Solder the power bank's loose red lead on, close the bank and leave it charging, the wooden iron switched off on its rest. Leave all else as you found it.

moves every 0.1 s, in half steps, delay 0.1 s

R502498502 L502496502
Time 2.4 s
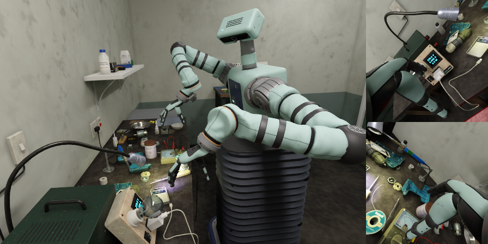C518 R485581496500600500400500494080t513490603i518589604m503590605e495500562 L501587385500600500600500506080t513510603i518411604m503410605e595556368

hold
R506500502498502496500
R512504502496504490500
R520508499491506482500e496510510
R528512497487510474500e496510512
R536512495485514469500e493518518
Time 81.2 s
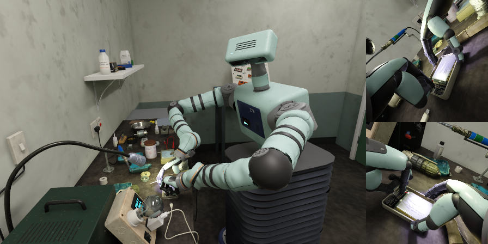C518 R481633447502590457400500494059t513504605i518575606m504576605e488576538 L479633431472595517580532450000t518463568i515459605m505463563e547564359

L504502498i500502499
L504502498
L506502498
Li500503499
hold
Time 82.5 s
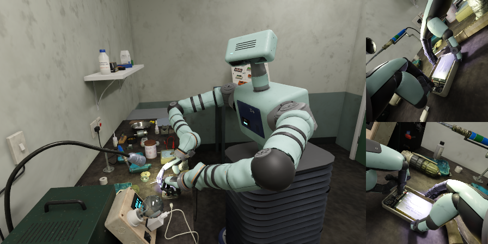C518 R481633447502590457400500494059t513504605i518575606m504576605e488576538 L480633431472595517581532450000t518463568i514459605m505463563e548564358

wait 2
L504500500
L504500498
hold
L504500496
hold
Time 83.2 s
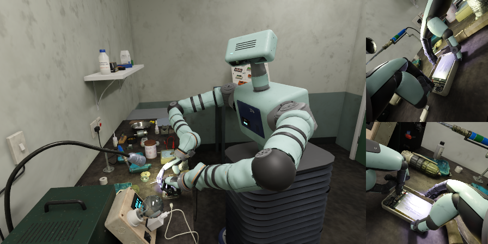C518 R481633447502590457400500494059t512504605i518575606m504576605e488576538 L480633430472595517580532450000t518463568i514460605m505463563e548564358

L504498498
L502498498
L502500498
hold
Rt503517499
hold
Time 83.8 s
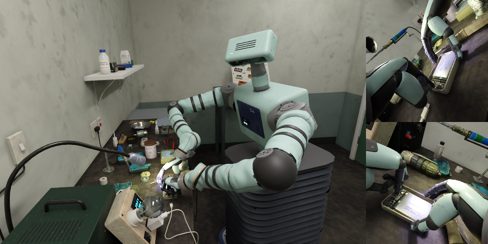C518 R481633447503590457400500494059t512504605i518575606m504576605e488576538 L481633430472595517581532450000t518463568i514460605m505463563e549564357

hold
L502498500
L500496502
L500492504
L502490506
L508492508
L512496510
L510500510i500499500
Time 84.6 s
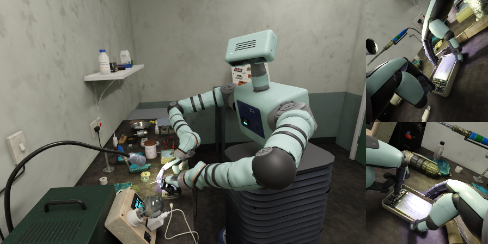C518 R481633447502590457400500494059t513504605i518575606m504576605e488576538 L481632430472595516581532450000t518463568i515463604m505463563e548563358

L504504508
L502504504
L500502502
L500500500i500498501
L502500498
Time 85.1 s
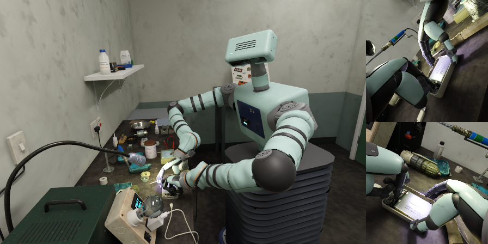C518 R481633447502590457400500494059t514504605i518575606m504576605e488576538 L482633432472595517581532450000t518463567i515463604m505463563e548564358

Li499498501
L502500496i499497501
Rt500517499m500494500 Li499497501
L500500498
L500500496
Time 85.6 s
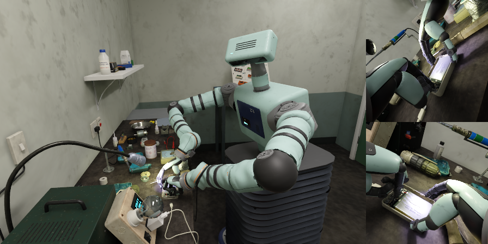C518 R481633447502590457400500494059t514504605i518575606m504575605e488576538 L482633431472595517581532450000t518463568i514460605m505463563e549564357

hold
L502500498
L502500498
Li500501500
hold
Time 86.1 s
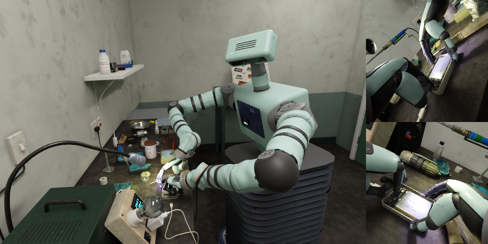C518 R481633447502590457400500494059t514504605i518575606m504576605e488576538 L482633430472595517580532450000t518463568i514458605m505463563e549564357

Rt498517499 Li500502499
hold
hold
L500494502e492490504
L500486506i500503499
L499482518i500503499
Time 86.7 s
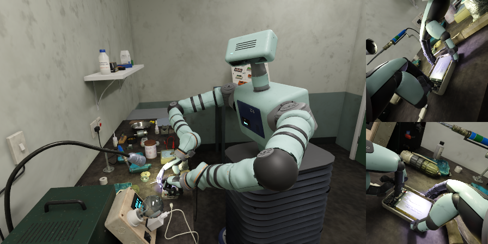C518 R481633447502590457400500494059t513504605i518575606m504576605e488576538 L482632431472595517581532450000t518463568i514459605m505463563e549563357

L497484530i500503499
L495488534
L497494534i500501500
L499502528
L501508520i500499501
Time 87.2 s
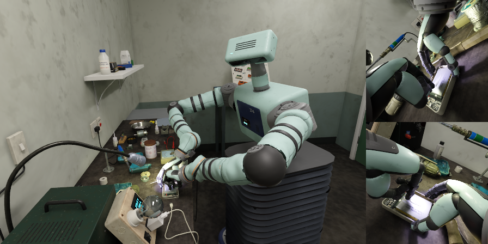C518 R481633447502590457400500494059t512504604i518575606m504576605e488576538 L481630438472595516581532450000t518463568i515461604m505463563e544562361

hold
Rt501516500i500491500 Li500499500
L500498502
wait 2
L502502500
L502508500
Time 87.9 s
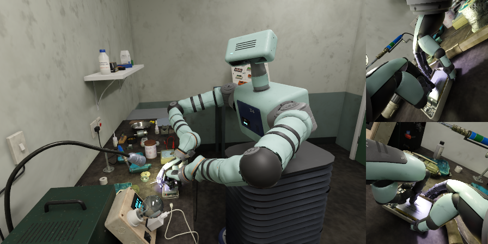C518 R481633447502590457400500494059t512504605i518575606m504576605e488576538 L481631440472595517581532450000t518463568i515462604m505463563e542564362

L502510500
L500512500
Li499498501
L500514500
hold
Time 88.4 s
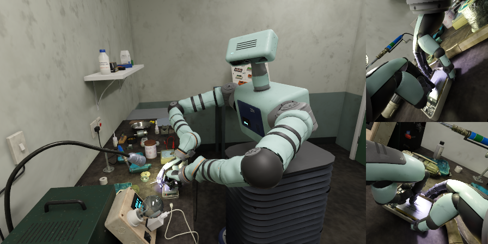C518 R481633447502590457400500494059t512504605i518576606m504576605e488576538 L481632440472594517580533450000t518463568i515462604m505463563e543565362

R500500500 Li499497501
Rt502516499i499490500m500493500
hold
hold
Li499497501
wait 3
Rt501510500i499494500m500496500 L500492492i499496501
Rt500502500i500499500m500499500 L499470486
R500498500t500499500i500501500m500501500 L499452484i500499500
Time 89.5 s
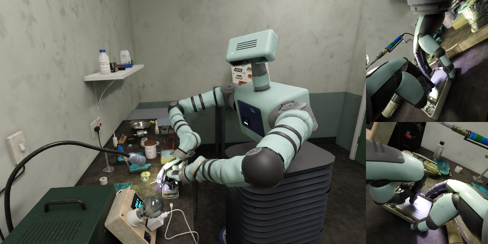C518 R481633447502590457400500494059t513504605i518575606m504576605e488577538 L481631439472595517581532450000t518463568i514459605m505463563e543564361

R502494502i500502500m500503500 L503448486i500501500
R502480510t500499500i500503500m500504500 L504466492i500499500
R501462522t500501500i500501500m500501500 Li500499500
R499456538504496502500t500495500i500505500m500504500
R498456554510492502500t500497500i500503500m500502501 Li500501500
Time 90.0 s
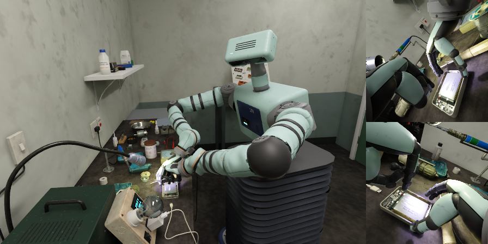C518 R480629449502590457400500494064t513502605i518578606m504579604e487574541 L481622436472595517581532450000t518463568i515460604m505463563e546556359

R499460572516490503500t500493500i500507500m499506501e502446558 Li500502500
R497466584518488503500t500497500i500502500m499503501e511446568 Li500501500
R495470588520486503500t500495500i500504500m499505500e517448573
R497470588522484503500m500503500e523448573 Li500499500
R497470588522484503500t500496499i500503499m500503499e529450571
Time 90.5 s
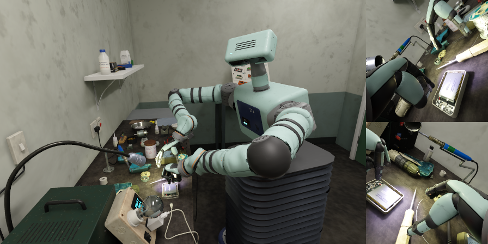C518 R479619469503596471401498484076t513495605i518584606m503584606e489560558 L481622436472595517581532450000t518463568i515460604m505463563e546556359

R495470588522484503500m500502500
R495472588522484503500t500498499i500502499m500502500
R497470588522486505500t500499500i500501500
R497470588522486505500t500498500i500502500m500502500 Li500499501
R497472582520486503500
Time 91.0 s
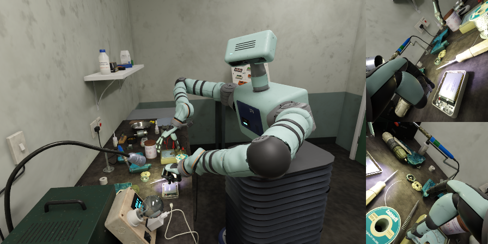C518 R478612494501600490405498469080t512491603i518588604m503588605e500548578 L481622436473595517581532450000t518463568i515462604m505463563e546556359

R498482552512492502500
Li499499500
hold
hold
R502496500
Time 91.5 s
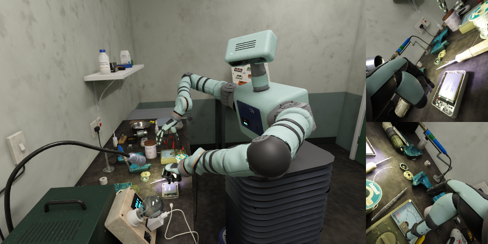C518 R477609506500600499407500463080t512490603i518588605m503589605e508544586 L481622436473595516581532450000t518463568i515461604m505463563e545556359

Li500501500
L504496500
R502498500 Li500501500
Li500499500
hold
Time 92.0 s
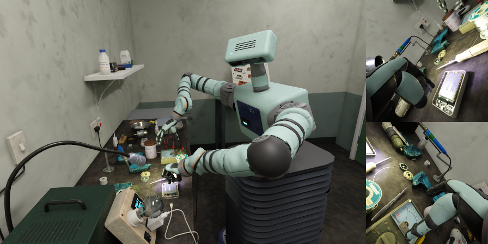C518 R477608506500600500407500463080t512490603i518588605m503589605e508543586 L481622436472595516581532450000t518463568i515461604m505463563e546556359

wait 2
Li500499501
Li500499500
Lt500500502i499496501m500500501
Lt499502517i499483504m500499511
Lt497518533i500466504m499490528
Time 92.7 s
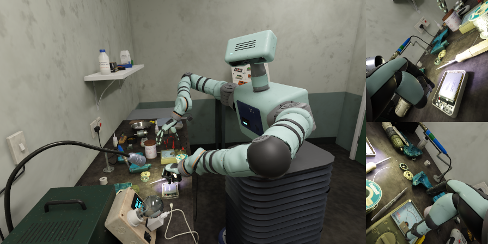C518 R477608506500600500407500463080t512490603i518588605m503589605e508543586 L481622436473595516581532450000t518463568i515461604m505463563e546556359

Lt496538534i501460500m498465539
Lt497542521i504466497m499453531
Lt498531506i504479496m500457515
Lt499517498
Lm500489499
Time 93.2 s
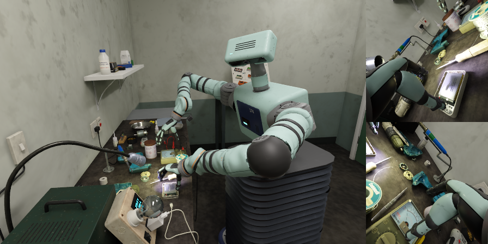C518 R477608506500600500407500463080t512490603i518588605m503589605e508543586 L481622436473595516581532450071t513503605i517416606m503421606e546556359

Lt500504499
Lm500498500
hold
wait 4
L507492526496514496500t500496501i500505501m500505500
L514486549492526492500i500503501m500502500
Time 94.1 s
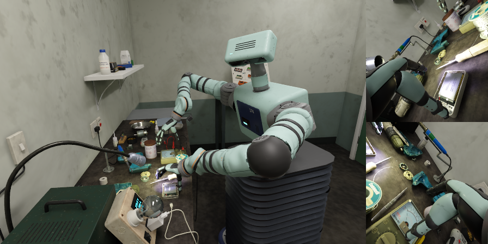C518 R477608506500600500407500463080t512490603i518588605m503589605e508543586 L481622437473595516580531449080t513510603i518411604m504410605e546556359

L516484559490530490500t500499500i500501500e452440550
L516484561490532490500t500496500i500504500m500505500e448432562
L516482559490532490500t500491500i500510500m500511500e454432564
L516484557490532490500i500513500m500512500e457432574
L514484559490532490500t500489500i500512500m500512500
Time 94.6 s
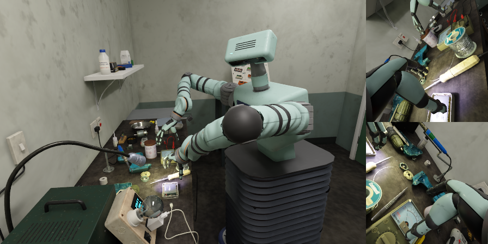C518 R477609506500600500407500463080t512490603i518588605m503589605e508543586 L485619453486598513563519425068t513501604i518421605m504420605e534542372

L514488557490530490500t500496500i500502500m500501500
L514504551492526492500t500489500i500505500m500503500
L512520542494522494500t499495500i500505500m500504500
L507516522496512496500t499495500
L504504506498504498500t500496500i500504500m500505500
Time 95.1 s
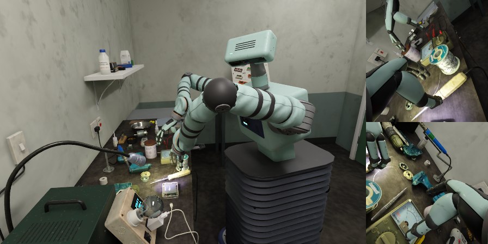C518 R477609506500600500407500463080t512490603i518588605m503589605e508543586 L488621466496600508544509411048t513490604i518431605m504428605e525528394

Lm500505500
Lt500495500i500504500m500502500
Lt500499500i500501500m500502500
Lt500496500i500503500m500502500
Lt500501500i500499500
Lm500501500
hold
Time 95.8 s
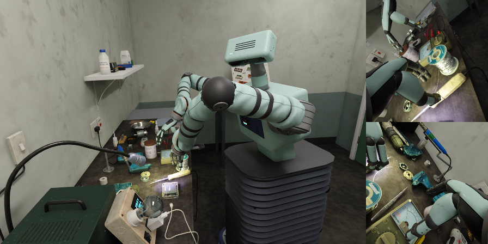C518 R477609506500600500407500463080t512490603i518588605m503589605e508543586 L488621467496600507543508410038t513486604i518435605m504435605e524528396

hold
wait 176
L502526500
L502550500502500500500
L502548498
L504534498t500497500i500503500m500503500
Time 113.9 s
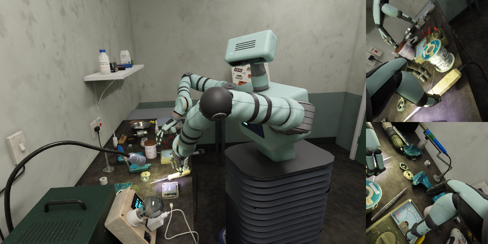C518 R477609506500600499407500463080t512490603i518588605m503589605e508543586 L489628467497600508543509410039t513487604i518435605m504435605e522534395

L502522500t500492500i500508500m500509500
L502516500t500488500i500512500m500512500
Lt500489500i500512500m500512500
Lt500490500i500506500m500506500
Lt500501500i500503500m500500499
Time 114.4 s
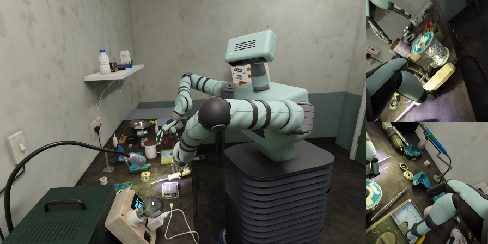C518 R477608506500600500407500463080t512490603i518588605m503589605e508543586 L489633467496600508543509410019t513478605i518446606m504446606e521541393

Lt501492497i499505498m500503498
Lt502483494i499511496m500507497
Lt502475491i499515494m500509497
Lt502476491
Li499515494m500508497
hold
Lm500509497
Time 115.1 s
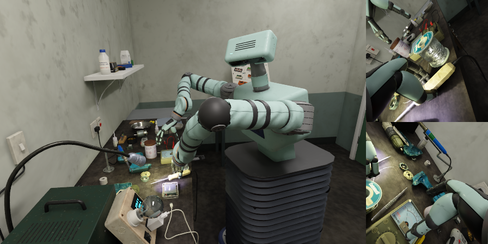C518 R477609506500600500407500463080t512490603i518588605m503589605e508544586 L489633467496600508543509410016t513476604i517447605m503447605e521541394

hold
hold
hold
hold
hold
hold
hold
hold
hold
hold
hold
hold
hold
Lt501477491
hold
hold
hold
hold
hold
hold
hold
hold
hold
hold
hold
hold
Lt500477492m501509496
hold
hold
L502500498
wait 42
Lt499478492i501515495
hold
hold
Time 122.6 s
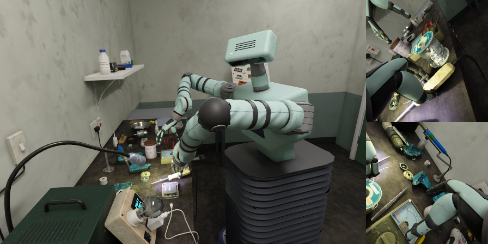C518 R477608506500600499407500463080t512490603i518588605m503589605e508543586 L489633467496600508544509410016t512476604i517447605m503447605e521541393

hold
hold
hold
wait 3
L502498498
L502488498t500476491i499515494m500510496
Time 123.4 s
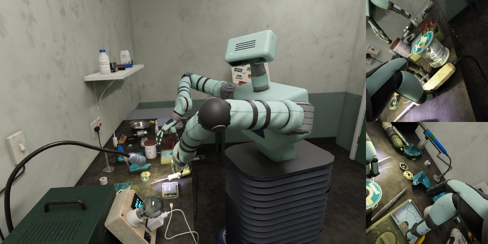C518 R477609506500600499407500463080t512490603i518588605m503589605e508543586 L489633467496600508544509410016t512476604i518448605m504447605e521541393

L504474500t501475491
L504450500500502500500t503475490
L504436498500504500500m500511495
L510442492498516498500t504474490
L515458483498528494500
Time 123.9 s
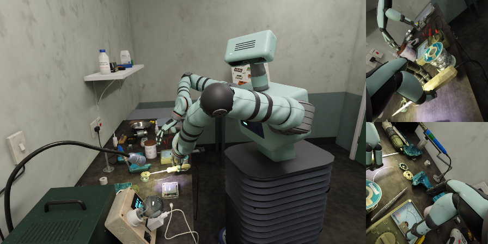C518 R477608506500600500407500463080t512490603i518588605m503589605e508543586 L489623466497600508541509409016t509476604i519449605m503447605e523531395

L517474479498532492500
L517488479496534492500t505474490
L517494479496534492500
R508498494 L519496479496534492500
R533500463502508500500 L519498479496534492500e495502518
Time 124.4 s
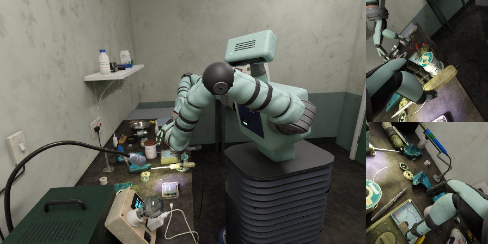C518 R477609506500600500407500463080t512490603i518588605m503589605e508543586 L493618461505600505512505401016t510477604i519449605m503447605e525519405

R557506432502516500500 L519498477496534490500e492512504
R569510415500518500500 L519498475496534490500e492514502
R565514419500518500500 L519498477496534492500t506474490m501510496e492516498
R548528446502514500500 L519498481496534492500e492518496
R529542471 L519498483496534492500e490522496
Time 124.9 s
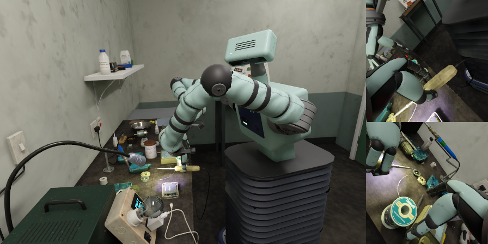C518 R491612488500600500403500477080t512490603i518588605m503589605e492547564 L499618455513599498480501402016t511477604i519449605m503447605e524520406

R514542489500502500500 L519498483496534492500e492518498
R504534498t500507501i500497501m500497500 L517496483496532492500e492518498
R502524500t500513501i500492500m500492500 L519496483496534492500e490522498
R504518500t500515501i500488500m500488500 L519498481496532492500e490522496
Rt500513500i500490499m500488500 L512498488498518496500e494516498
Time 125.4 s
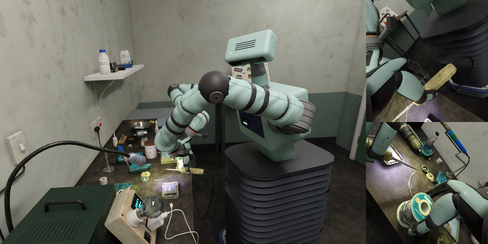C518 R494622486500600501402501479072t513498604i518581606m503584605e488555556 L503618450519598490450500414016t512477604i519448605m503448605e523524405

R502500500t500512500i500490500m500488500 Le496508500
Rt500507500m500488500 L504496500500502500500
Rt500502500i500494500m500495500
Ri499500500
Rt500512499i500494500m500498499
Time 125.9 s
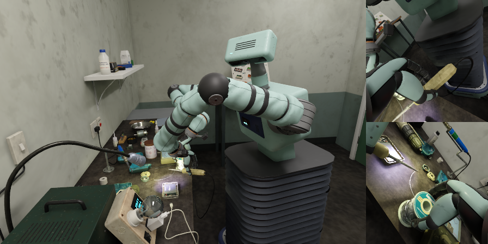C518 R493623486500600501402500479050t513508604i518571605m503571605e488556556 L504618449519597488445500417016t512477604i519448605m503448605e522526405

R504490500t501523497i499488499m500494499
R502484500t502531493i500482497m500491498
R502474498t502528494
R504468498i499481497m500489498
R504460498
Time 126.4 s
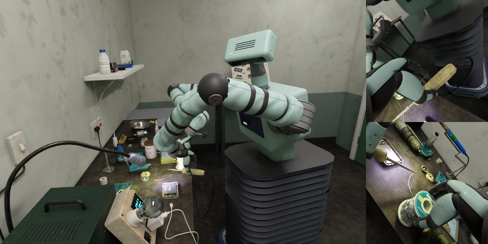C518 R494620486501600501402501479046t512512604i518571605m503571605e489554556 L504619449519597488445501417016t512477604i519448605m503448605e522526405

R502456500e506466502
R502456500e506466504
R502460500e506472504
R502474498e502486504
Re500496502
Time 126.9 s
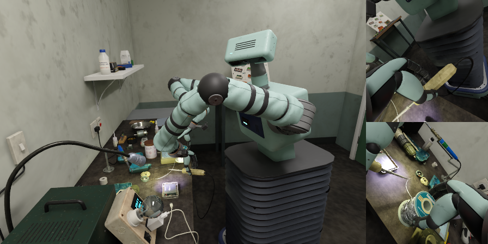C518 R493611486500600501402500479046t513512604i517571605m503570605e490546557 L504619449519597488445501417016t512477604i519448605m503448605e522526405

hold
hold
R504494500
hold
hold
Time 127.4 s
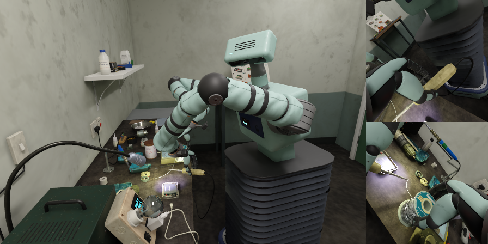C518 R494611486501600501402501479046t513512604i517571605m503570605e490545557 L504618449519597488445500417016t512477604i519448605m503448605e522526405

hold
hold
R504494498
R504494496
hold
